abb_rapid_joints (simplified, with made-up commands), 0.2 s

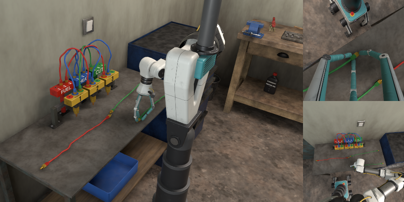R joints 58 76 -101 137 54 -60 40, 326 -255 14, 1 16 -99, 88 46 8, 23, tips 0 -13 200, 24 14 199, -11 7 200. Torso joints 439. Base. Camera -290 876 929, 38 -76 -53, -87 -49 8
MoveAbsJ [57.6,75.8,-101.2,136.8,53.9,-59.8,40.2], v10, fine, tool0;
g_MoveTo 22.9;
Set_thumb [0.0,-13.2,199.5];
Set_index [23.9,13.8,199.3];
Set_middle [-11.0,6.5,199.7];
Set_torso [438.6];
Set_base [0.0,0.0,0.0];

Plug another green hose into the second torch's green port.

MoveAbsJ [57.1,81.2,-100.4,133.6,65.3,-46.7,26.8], v150, fine, tool0;
g_MoveTo 20.6;
Set_thumb [0.0,-11.3,198.1];
Set_index [22.7,13.3,199.6];
Set_middle [-10.9,6.5,199.8];
Set_base [0.1,0.0,0.0];
